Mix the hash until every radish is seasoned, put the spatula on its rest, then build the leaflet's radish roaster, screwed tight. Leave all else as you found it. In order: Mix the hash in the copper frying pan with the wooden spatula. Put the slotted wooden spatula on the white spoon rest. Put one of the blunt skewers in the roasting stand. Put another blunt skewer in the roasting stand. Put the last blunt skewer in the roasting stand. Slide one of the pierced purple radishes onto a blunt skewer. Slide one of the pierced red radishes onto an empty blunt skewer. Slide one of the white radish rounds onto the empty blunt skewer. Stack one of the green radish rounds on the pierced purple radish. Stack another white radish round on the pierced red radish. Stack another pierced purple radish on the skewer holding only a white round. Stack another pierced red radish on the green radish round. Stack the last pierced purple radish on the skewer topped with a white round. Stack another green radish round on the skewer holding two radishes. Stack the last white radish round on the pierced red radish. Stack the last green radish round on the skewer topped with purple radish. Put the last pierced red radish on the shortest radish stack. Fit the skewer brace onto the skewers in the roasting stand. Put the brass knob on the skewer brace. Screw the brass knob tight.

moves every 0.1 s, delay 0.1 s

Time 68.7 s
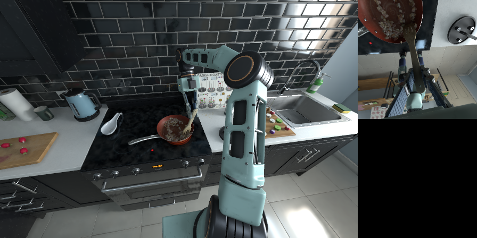C542 R516604372518587454593500537023e542534325

R469497481495499498500
R461498485497506499500
R455500491498514500500
R455501496499523501500e490507507
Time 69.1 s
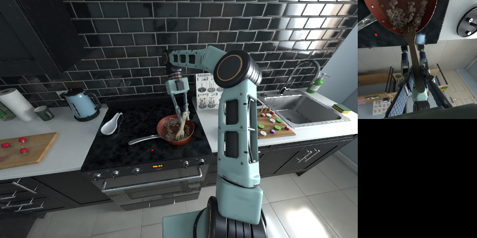C542 R502603365519583448594499533023e535533326

R458501498501529501500e499502502
R463500499501532502500
R469499500501531502500
R482500501500520501500
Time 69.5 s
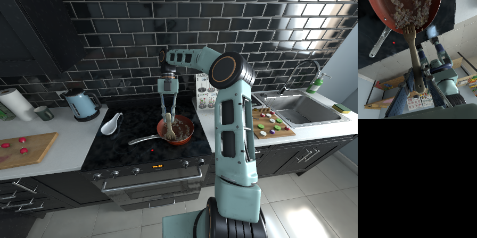C542 R484604364496584446600499492023e532534327

R495500501500507501500
hold
hold
R500500500500500500500
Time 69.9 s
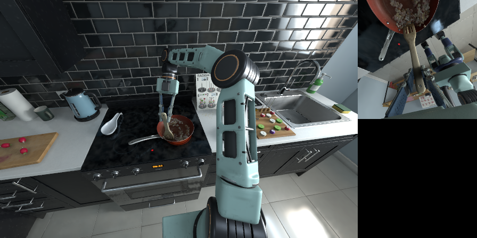C542 R481604364489584447598500480023e533533326

hold
hold
hold
hold
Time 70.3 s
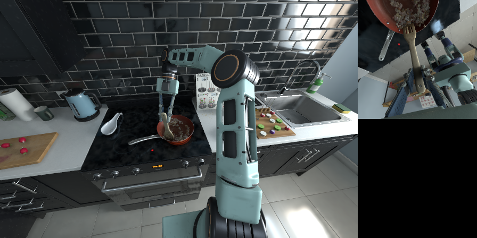C542 R481604364489584447598500480023e533533326

hold
hold
hold
hold
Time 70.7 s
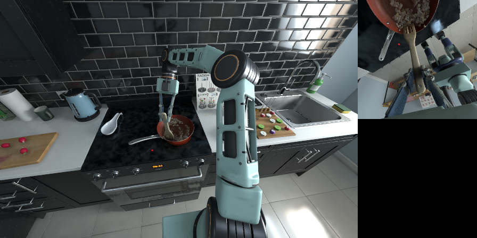C542 R481604364489584447598500480023e533533326

hold
hold
hold
hold
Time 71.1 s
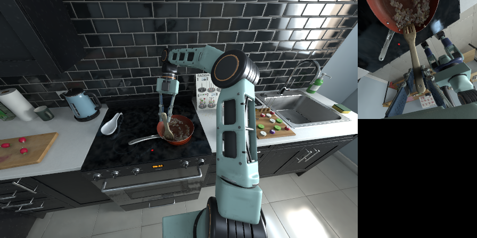C542 R481604364489584447598500480023e533533326

hold
hold
hold
hold
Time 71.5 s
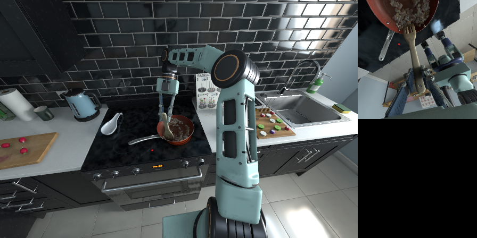C542 R481604364489584447598500480023e533533326

hold
hold
hold
hold
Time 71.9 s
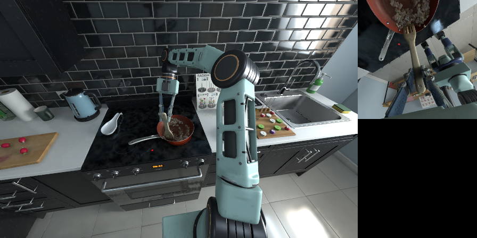C542 R481604364489584447598500480023e533533326

hold
hold
hold
hold
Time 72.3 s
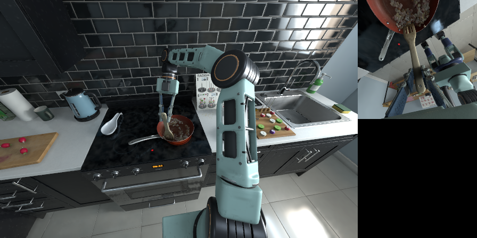C542 R481604364489584447598500480023e533533326

hold
hold
hold
hold
hold
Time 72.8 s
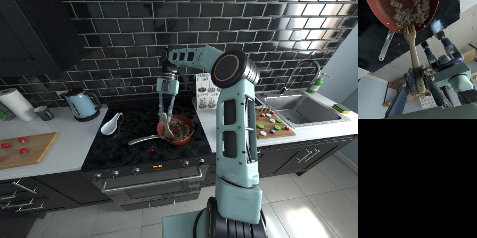C542 R481604364489584447598500480023e533533326

hold
hold
hold
hold
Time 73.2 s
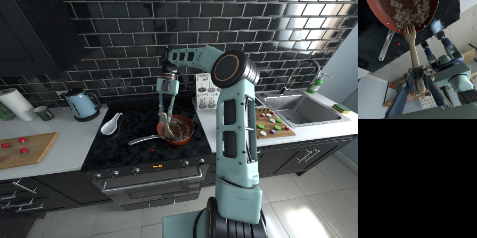C542 R481604364489584447598500480023e533533326

hold
hold
hold
hold
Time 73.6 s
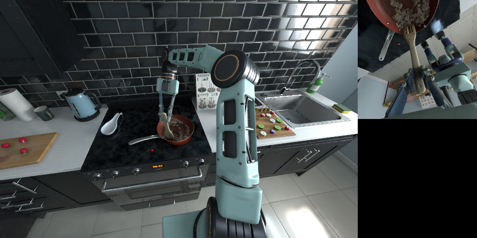C542 R481604364489584447598500480023e533533326

hold
hold
hold
hold
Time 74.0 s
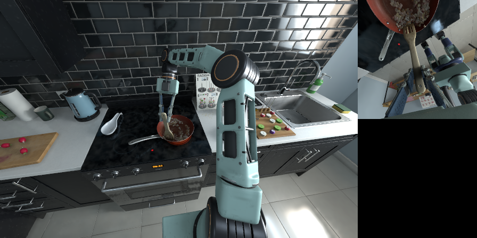C542 R481604364489584447598500480023e533533326

hold
hold
hold
hold
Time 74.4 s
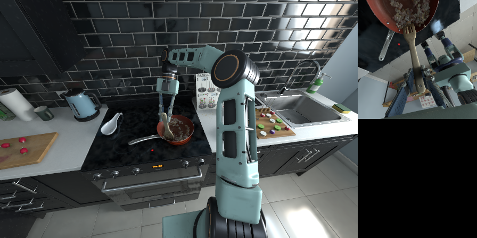C542 R481604364489584447598500480023e533533326

hold
hold
hold
hold
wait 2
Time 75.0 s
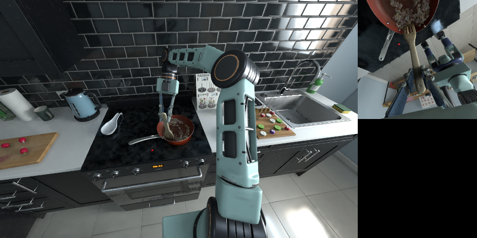C542 R481604364489584447598500480023e533533326

hold
hold
hold
hold
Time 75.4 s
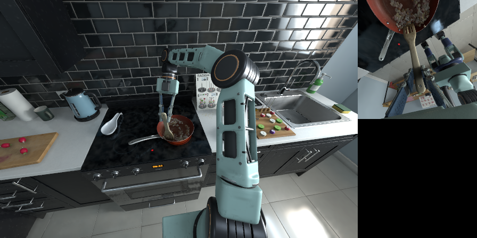C542 R481604364489584447598500480023e533533326

hold
hold
hold
hold
